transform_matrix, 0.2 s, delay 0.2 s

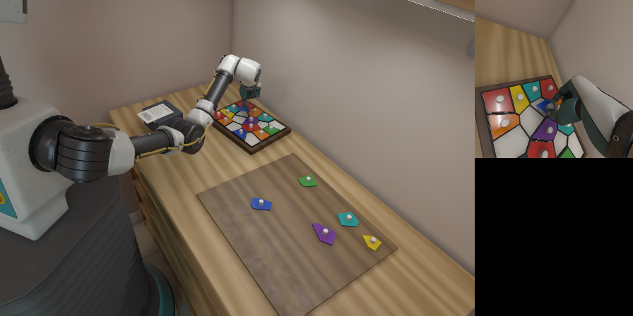R 717 -314 77, -1 0 -100, 98 21 -1, 2, tips 15 34 125, 16 59 126, 6 44 68, -10 41 61, -21 40 55. Base. Camera -301 -638 772, 70 24 -68, 36 -93 4
matrix: -0.205 0.979 -0.011 0.717 0.979 0.205 -0.003 -0.314 -0.001 -0.011 -1.000 0.077; gripper: 0.002; thumb: 0.015 0.034 0.125; index: 0.016 0.059 0.126; middle: 0.006 0.044 0.068; ring: -0.010 0.041 0.061; little: -0.021 0.040 0.055
base: 0.000 0.000 0.000

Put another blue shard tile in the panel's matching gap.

matrix: -0.255 0.967 0.000 0.723 0.967 0.255 0.003 -0.307 0.003 0.000 -1.000 0.070; gripper: 0.000; thumb: 0.016 0.039 0.123; index: 0.017 0.053 0.125; ring: -0.011 0.041 0.060
